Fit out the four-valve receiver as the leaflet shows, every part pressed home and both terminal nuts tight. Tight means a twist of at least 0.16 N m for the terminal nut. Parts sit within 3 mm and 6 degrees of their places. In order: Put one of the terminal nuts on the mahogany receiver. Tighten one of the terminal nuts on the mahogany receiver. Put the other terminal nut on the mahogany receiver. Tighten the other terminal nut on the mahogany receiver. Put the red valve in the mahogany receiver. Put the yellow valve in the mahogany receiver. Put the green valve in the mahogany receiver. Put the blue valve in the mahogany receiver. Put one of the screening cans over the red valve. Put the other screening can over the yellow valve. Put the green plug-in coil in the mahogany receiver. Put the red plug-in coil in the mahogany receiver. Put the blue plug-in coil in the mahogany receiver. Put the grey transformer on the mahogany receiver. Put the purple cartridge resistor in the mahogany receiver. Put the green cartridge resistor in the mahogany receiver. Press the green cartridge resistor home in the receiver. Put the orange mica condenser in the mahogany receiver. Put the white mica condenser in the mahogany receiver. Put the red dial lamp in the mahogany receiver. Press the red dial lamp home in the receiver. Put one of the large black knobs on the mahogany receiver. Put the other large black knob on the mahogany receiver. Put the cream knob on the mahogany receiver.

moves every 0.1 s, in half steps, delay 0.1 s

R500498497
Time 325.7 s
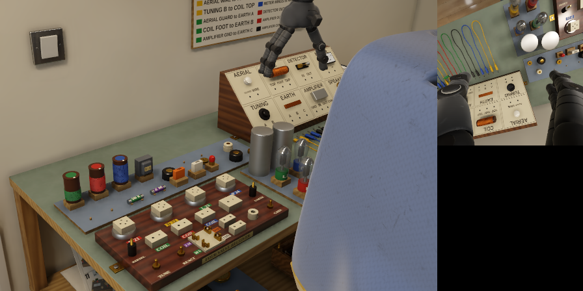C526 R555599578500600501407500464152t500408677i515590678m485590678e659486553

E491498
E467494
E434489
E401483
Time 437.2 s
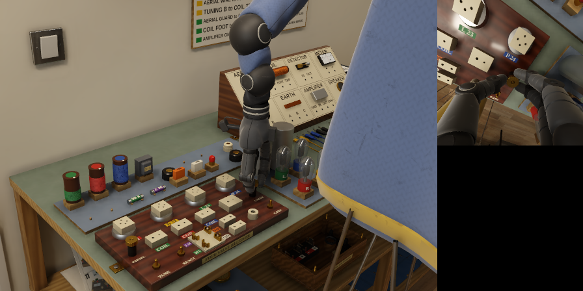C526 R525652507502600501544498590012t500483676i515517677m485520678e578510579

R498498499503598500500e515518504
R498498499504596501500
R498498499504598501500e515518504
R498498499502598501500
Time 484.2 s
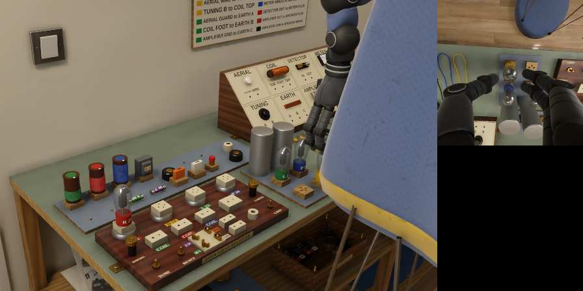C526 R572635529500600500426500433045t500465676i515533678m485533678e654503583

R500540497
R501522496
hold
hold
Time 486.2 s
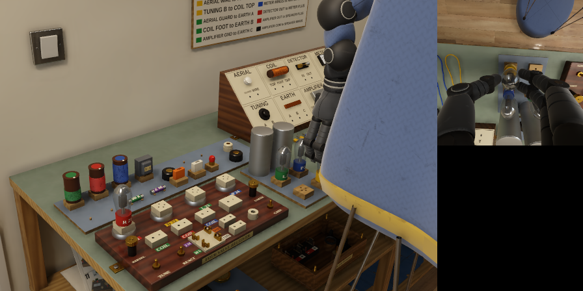C526 R572642530500600501427500432031t500471676i515525678m485524678e652509583

R500484497
R500482497
R500480497t500509497i500493498
R500478497m500494498
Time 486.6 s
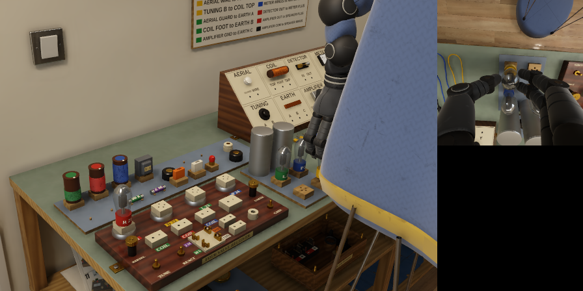C526 R573639530500600501427500432030t500471676i515525678m485524678e653508583

R500480497
R500482497i500492498m500493498
R500488497
Rt500510497
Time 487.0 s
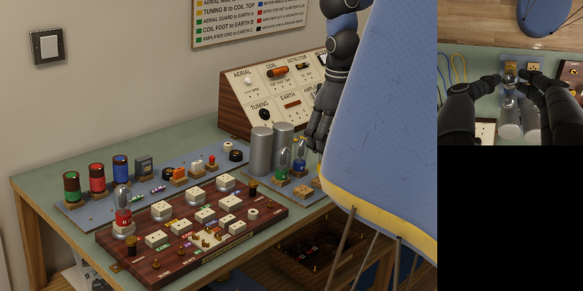C526 R573636530500600501427500432030t500471676i515525678m485524677e654506583

hold
hold
R491476492t500519493i500484495m500486495
R482454487t500531487i500475491m500476491
R467432480t500537483i500470488m500472488e471458504
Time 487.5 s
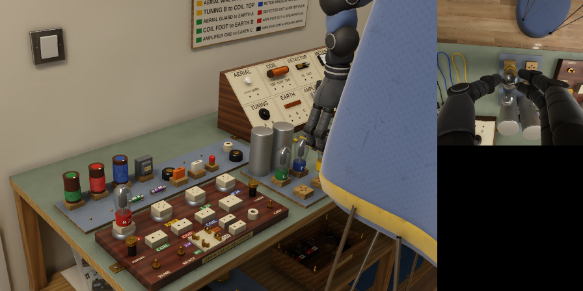C526 R571633529500600501426500432029t500472676i515524678m485523677e653505583

R451418474e448444506
R436410467t500536483e430438506
R427416462m500472489e418442504
R410448455498500499500e387460501
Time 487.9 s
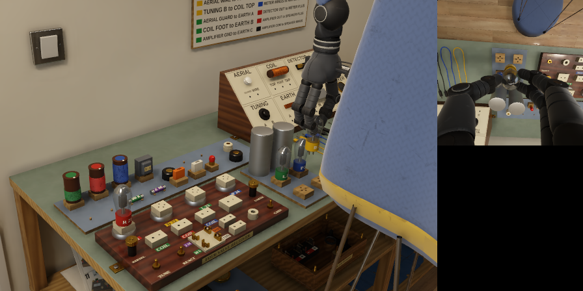C526 R560615524499600501427500432028t500473676i515524678m485523677e641493584

R396484449e362484499
R389506446498500499500e358502495
R390514447e368512489
R393518444e374516483
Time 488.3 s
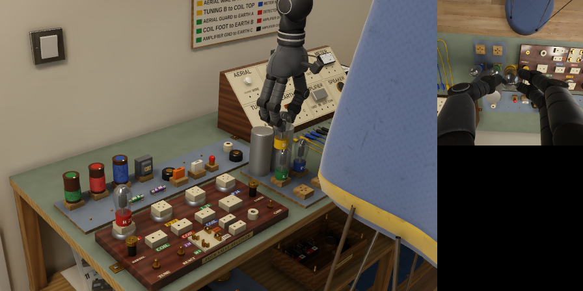C526 R537613514501600500426501432028t500473676i515524678m485523677e610487584

R393518444499500502500e380518478
R394520445e385522472
R393520447e389522467
R393520447e394524461
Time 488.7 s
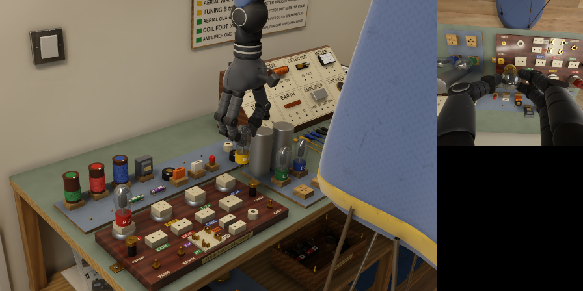C526 R514618503501600500426501432028t500473676i515524678m485523677e580490579

R390520447e400524460
R393520447499500502500e404526453
R395520448e411526454
R402524452e419530453
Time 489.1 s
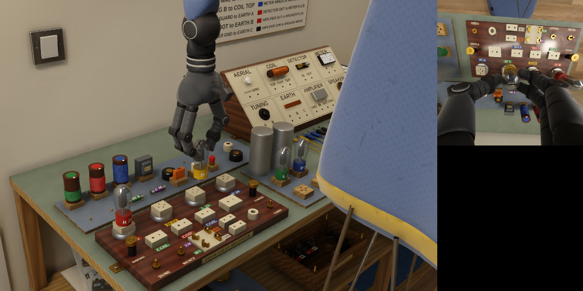C526 R490623492502600499426501432028t500473676i515524678m485523677e556495569

R411522457e431524458
R437528466
R460522479
R482514490
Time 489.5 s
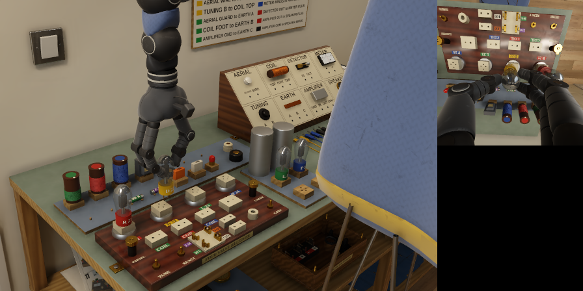C526 R473628484501600499426500432028t500473676i515524678m485523677e539500558

R495502496
hold
hold
hold
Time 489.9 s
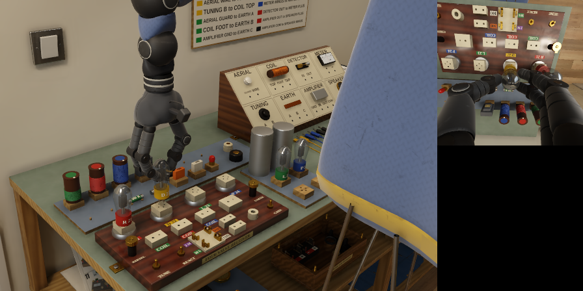C526 R472630484501600499426500432028t500473676i515524678m485523677e537502557

hold
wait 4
R501498498
hold
hold
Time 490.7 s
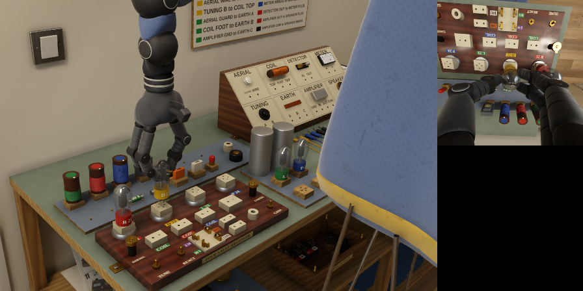C526 R472630484500600499426500432028t500473676i515524678m485523677e538502557

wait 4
R501500496
R503502497500500503500
R503502497499500504500
R503504497
R500506497
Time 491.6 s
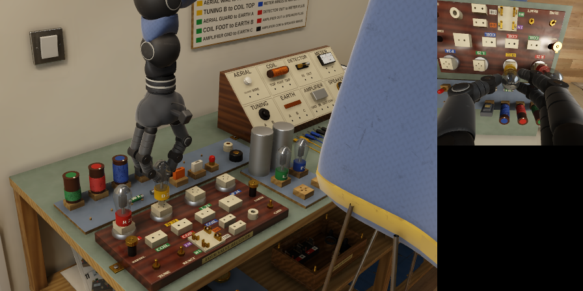C526 R472631484499600499426498432028t500473676i515524678m485523677e539503558

R500508497
R500508497
R500508497
R500508497
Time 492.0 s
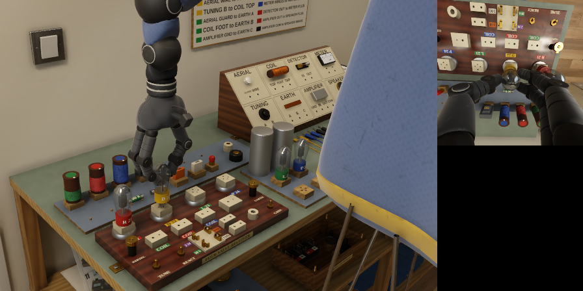C526 R472633484499600499426498432028t500473676i515524678m485523677e539504558

R500508497
R501508496
R500498497
hold
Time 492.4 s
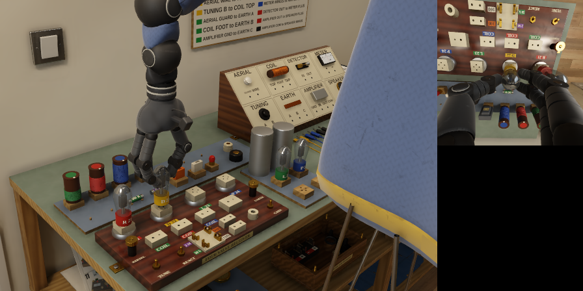C526 R472634484498600499426498432027t500473675i515524678m485523677e539506558

Ri500470487m500471488
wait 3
Rt500535484m500472488
R501502496t500530488i500474490m500476491
R501506496t500525491i500478492m500480493
R500510497t500526489i500476491m500478491
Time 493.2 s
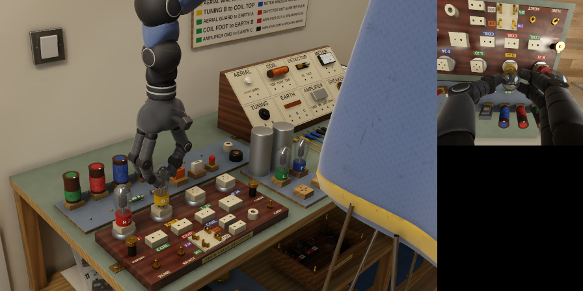C526 R472634484498600499426498432028t500473676i515524678m485523677e539506558

R501514498t500530487i500474489m500475490
R500514497t500534485i500471488m500473489
R500514497t500536483i500470487m500472488
R501518496
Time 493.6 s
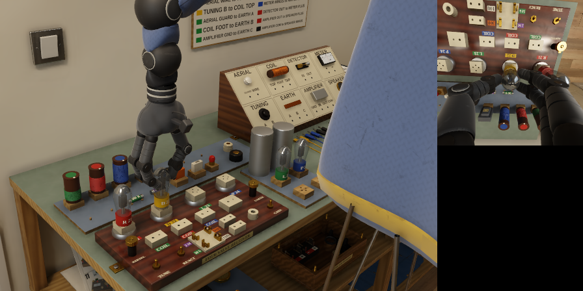C526 R472635484498600499426498432027t500473676i515524677m485523677e539507558

R503522497
R501524498
R503522497
R500498497
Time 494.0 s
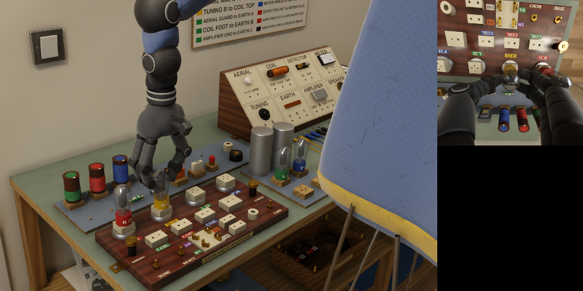C526 R472637484498600499426498432027t500473675i515524677m485523677e539508558

hold
hold
hold
hold
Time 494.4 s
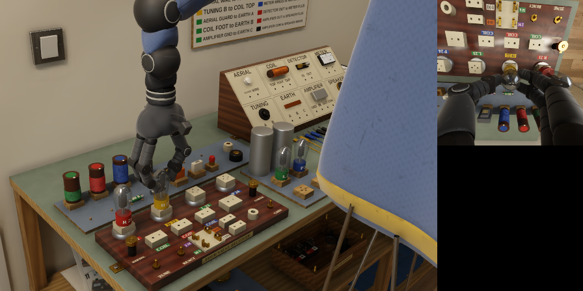C526 R472637484499600498426498432027t500473675i515524677m485523677e539508558

hold
R503496497
hold
R501494496t500534484i500472489m500474490
Rt500530487i500475491m500477492
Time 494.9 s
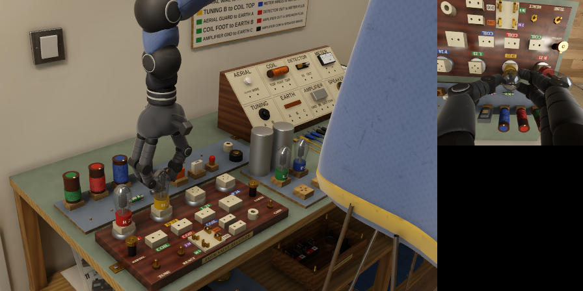C526 R472637484498600498426498432027t500473675i515524677m485523677e539508558

Ri500474490m500476491
Rt500534484i500471488m500473489
R500496497t500528489i500477492m500478492
R500498497t500510497i500492498m500492498
Rt500499500i500501500m500501500
R501500498t500498500i500502500m500502500
Rt500497500i500503500m500503500
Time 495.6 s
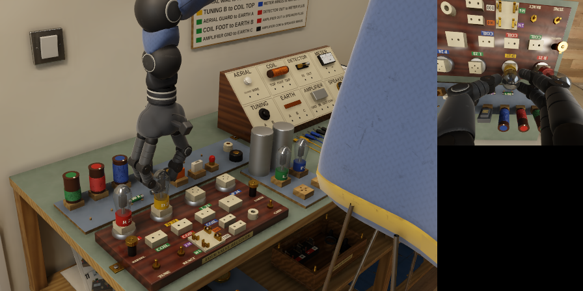C526 R472636484498600499426498432031t500471676i515526678m485525678e539508558

Ri500503500m500503500
Rt500498500
R500494497t500498500i500504500m500504500
R500476497t500498500i500504500m500505500
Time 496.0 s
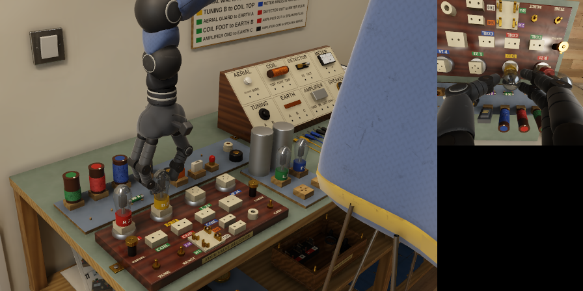C526 R472637484499600499426498432037t500469676i515529678m485528678e539508558

R501452498t500498500
R513426506t500498501i500502500m500503500e521446515
R533416517
R562442539
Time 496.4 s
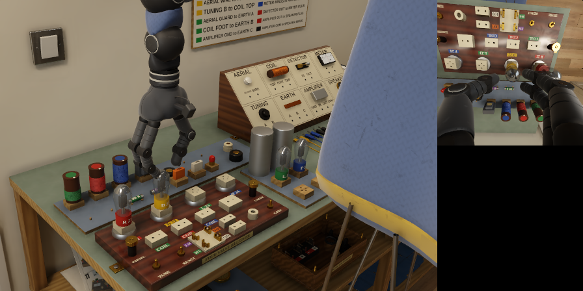C526 R474625485498600499426498432044t500466676i515533678m485533678e541502560

R590482557501500498500t500499500
R602504568e601500556
R605510567e607502553
R604510566e612502550
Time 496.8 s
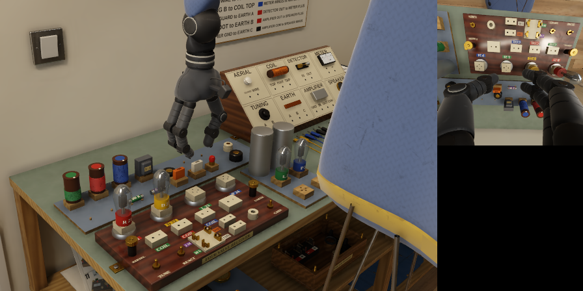C526 R493621498498600499427498432045t500465677i515533678m485533678e559496570

R602510565e616500545
R603512563501500496500
R602510565
R604512566
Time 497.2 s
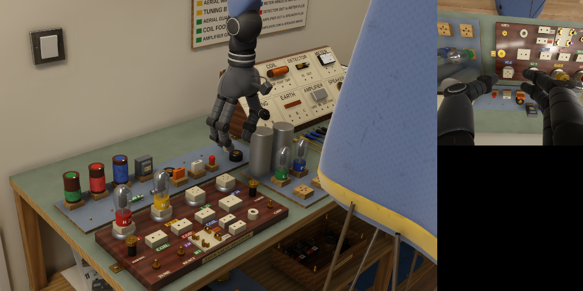C526 R516624512499600499427499432045t500465677i515533678m485533678e584496580

R602512565e638506525
R598514561e626502515
R584516555
R562520539
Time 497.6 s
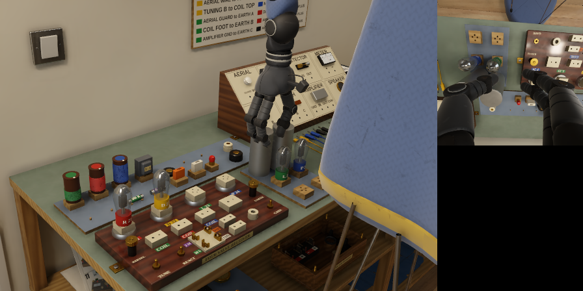C526 R538627526499600499427499432045t500465677i515533678m485533678e613497586

R540522523
R517512511
R504502501503500500500
hold
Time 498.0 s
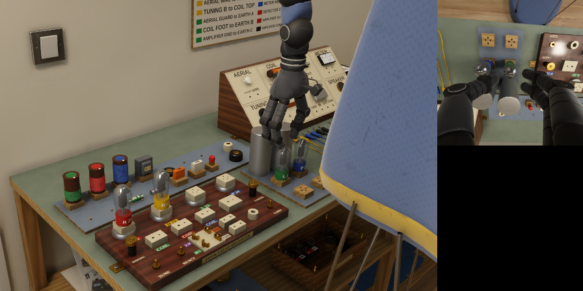C526 R546631532500600499426499432045t500465677i515533678m485533678e626500586

hold
hold
R500498497
hold
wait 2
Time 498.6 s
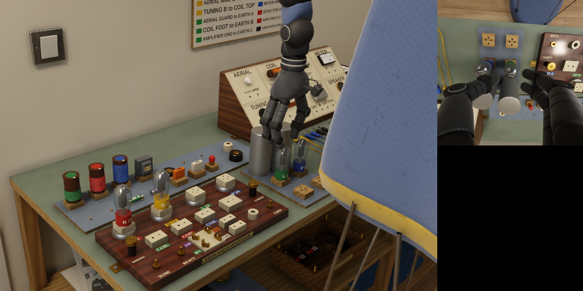C526 R546631532500600500426500432045t500465677i515533678m485533678e626500586

hold
hold
R498496496
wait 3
R503522497
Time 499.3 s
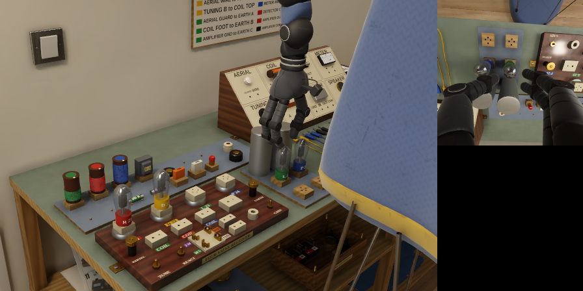C526 R545631531500600500426500432045t500465677i515533678m485533678e626500586

R503546497
R503552497
R501544498500502500500
R500524497
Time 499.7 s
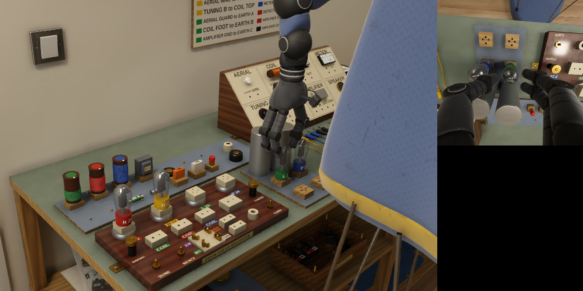C526 R546639531500600500426500432045t500465677i515533678m485533678e625506586

R501506496500500500500
hold
hold
Rt500504500i500495500m500496500
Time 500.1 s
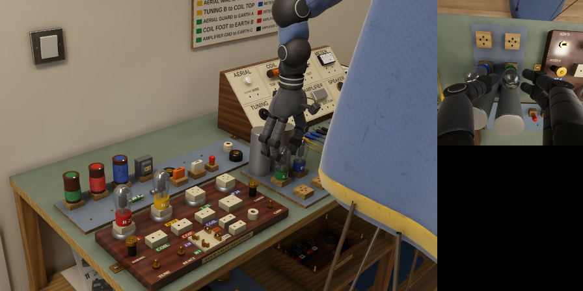C526 R546643531500600500426500433045t500465677i515533678m485533678e624508586

Rt500505500
Rt500505500i500495500m500495500
Rt500505500i500495500m500496500
Rt500505500i500495500m500496500
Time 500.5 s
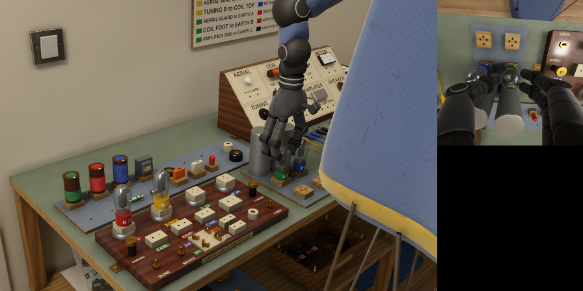C526 R546642531500600500426500433037t500469677i515529678m485529678e624508586

Rt500501500i500499500m500496500
Rt500499500m500496501
Rt500504499i500497499m500499500
Rt500509497i500493498m500497498
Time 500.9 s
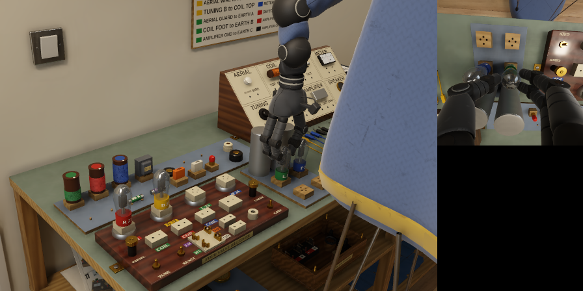C526 R546642531500600500426500433033t500470677i515527678m485525679e624508586

Rt500511497i500492498m500496498
R500496497m500495498
R498490499i500492498
R498484499m500494499
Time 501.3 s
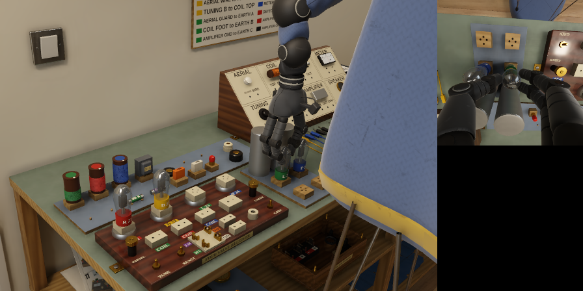C526 R546642531500600500426500433030t500473676i515527678m485526678e624508586

R498482499m500494498
R500482497i500491497
R501480496t500509497
R501480496i500491498m500494498
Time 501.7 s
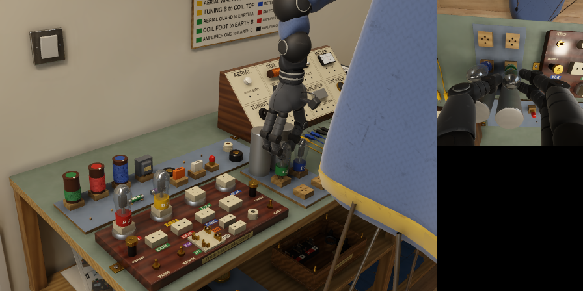C526 R546639532500600500426500433030t500473676i515526678m485525678e625507586

R500480497t500510497
R500482497
R500488497m500493498
Rt500511497i500490497
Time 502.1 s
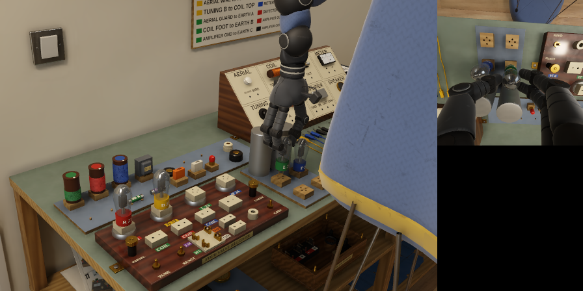C526 R546636532500600500426500433030t500473676i515526678m485525677e626505586

hold
hold
R486482491t500520492i500483494m500486495
R473468482t500532485i500473490m500476491
R450462469t500537482i500469488m500472489
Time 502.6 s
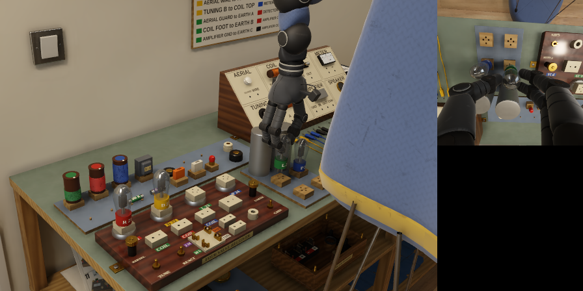C526 R544633531500600500426500433029t500474676i515526678m485525677e625504586

R434464457t500536482i500469487
R415466449
R406470444498500499500t500534484i500471489m500474490e391486484
R401482443t500529488i500475491m500478492e385488479
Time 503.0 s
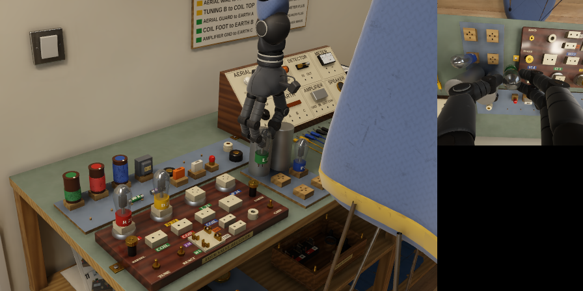C526 R528626522500600500426500433027t500475676i515526678m485524677e608501585

R401492440498500499500t500525490i500477492m500481494
R401496440t500527488i500476491m500479492
R404504440497500500500t500531486i500473490m500476491
R412506447t500533485i500472489m500475490e412510468
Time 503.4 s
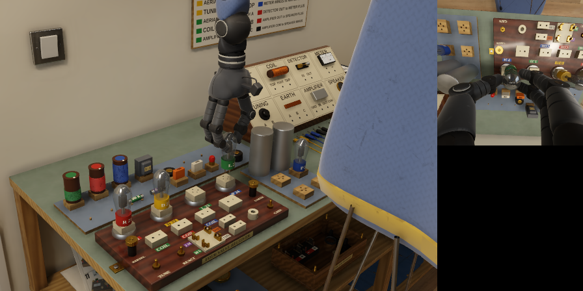C526 R507625510502600499426500433028t500474676i515526678m485524677e581500580

R422510453t500534483i500470488m500474489
R443516465t500536482i500469487m500472488
R464518478m500472489
R485512487
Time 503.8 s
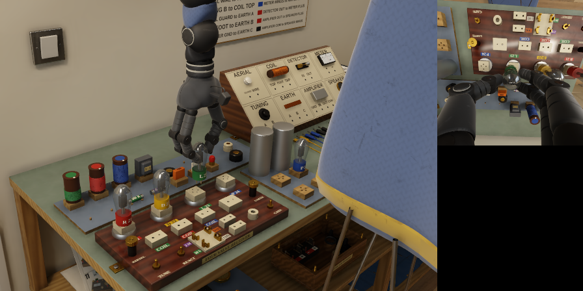C526 R491628502502600498426500433027t500475675i515526678m485524677e563502573

Rt500533484i500470488m500474490
R501496498500500500500t500528488i500474491m500478492
Rt500525490i500477492m500481493
R498498496
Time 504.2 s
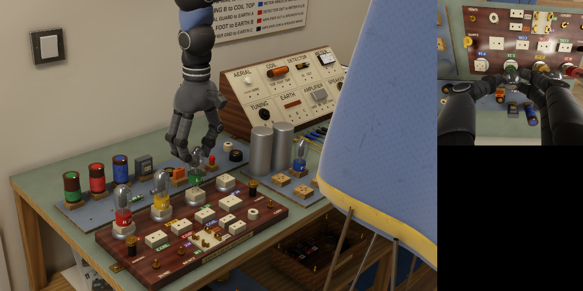C526 R490630501502600498426500433028t500474676i515526678m485524677e561504572

hold
hold
hold
hold
hold
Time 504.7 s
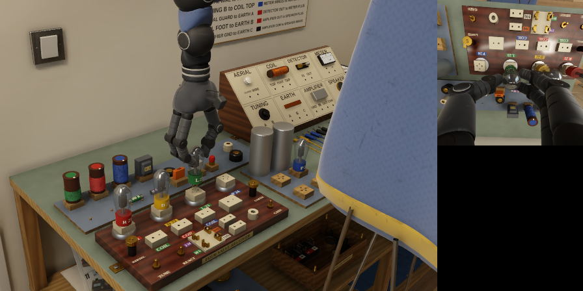C526 R490630501502600498426500433028t500474676i515526678m485524677e560504572

R501498498
hold
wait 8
R501498496499500502500
R501500496
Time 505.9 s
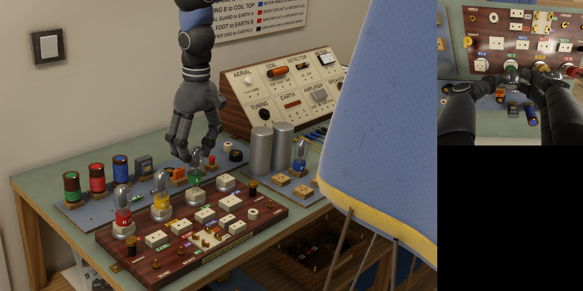C526 R490630501502600498426500433028t500474676i515526678m485524677e561504572

R503502497499500502500
R500506497
R500508497
R500508497
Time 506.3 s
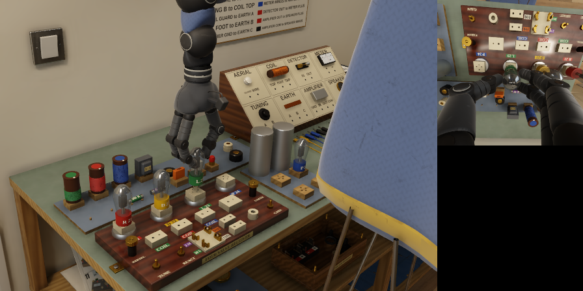C526 R491631501501600496426498433028t500474676i515526678m485524677e562505572

R500508497
R500508497
R500506497
R500506497
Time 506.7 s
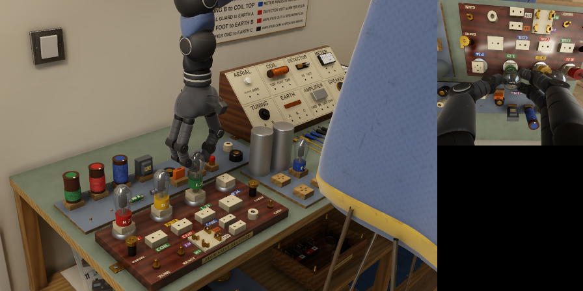C526 R491633501501600496426498433028t500474676i515526678m485524677e562507572

R500508497
R500498497t500527489i500475491m500479493
Rt500530486i500473489m500476491
hold
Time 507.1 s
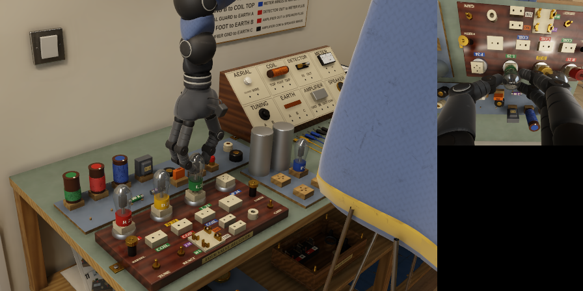C526 R491634501501600496426498433028t500474676i515526678m485524677e562508572

hold
Rt500530487
hold
Ri500473490m500477491
R500500497t500525490i500477492m500481493
R500506497
R500510497t500527489i500475491m500479492
R500512497t500530487i500473489m500476491
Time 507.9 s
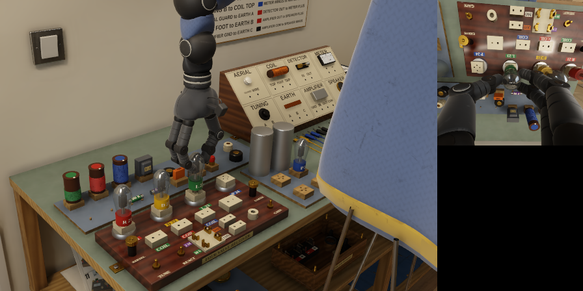C526 R491634501501600496426498433028t500474676i515526678m485524677e562508572

R500514497t500534484i500470487m500474489
R500514497t500535483i500468487m500472489
R500518497i500469487
R501520498
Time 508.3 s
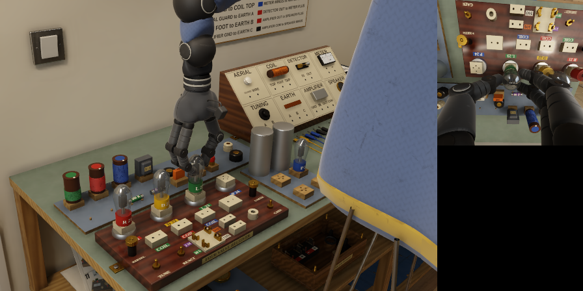C526 R490636501501600497426498433027t500475675i515526677m485524677e561509572

R503524497t500536482i500470488m500473489
R500522497
R500498497
hold
